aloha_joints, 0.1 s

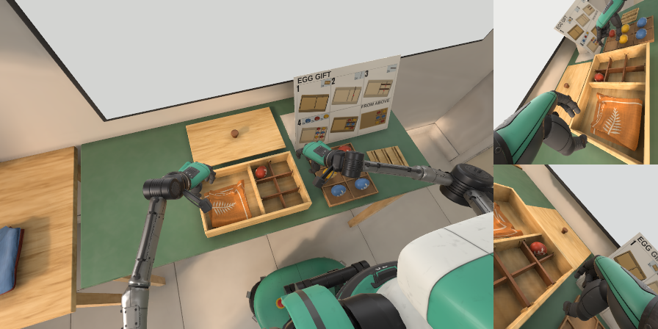R joints 59 36 -69 115 26 -72 52, 499 -21 107, 13 0 -99, 93 35 12, 32, tips 15 14 125, 15 79 126, 6 44 74, -10 40 66, -21 39 59. L joints 56 83 -50 105 102 -57 -29, 481 338 172, 0 0 -100, -72 70 0, 42, tips 15 -18 124, 24 -75 125, 7 -75 125, -10 -40 66, -21 -39 60. Torso joints 255. Base. Camera 157 303 909, 44 -14 -89, -28 -96 1
[0.969, 1.445, -0.881, 1.832, 1.775, -0.991, -0.499, 0.44, 0.015, -0.018, 0.124, 0.024, -0.075, 0.125, 0.007, -0.075, 0.125, -0.010, -0.040, 0.066, -0.021, -0.039, 0.060, 1.034, 0.631, -1.206, 2.000, 0.462, -1.265, 0.911, 0.34, 0.015, 0.014, 0.125, 0.015, 0.079, 0.126, 0.006, 0.044, 0.074, -0.010, 0.040, 0.066, -0.021, 0.039, 0.059, 0.255, 0.000, 0.000, 0.000]

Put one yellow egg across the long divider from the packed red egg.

[0.969, 1.445, -0.881, 1.833, 1.774, -0.992, -0.498, 0.44, 0.015, -0.018, 0.124, 0.024, -0.075, 0.125, 0.007, -0.075, 0.125, -0.010, -0.040, 0.066, -0.021, -0.039, 0.060, 0.979, 0.740, -1.155, 2.093, 0.456, -1.343, 1.017, 0.33, 0.015, 0.014, 0.125, 0.015, 0.080, 0.126, 0.006, 0.044, 0.073, -0.010, 0.040, 0.066, -0.021, 0.039, 0.059, 0.255, 0.000, 0.000, 0.000]
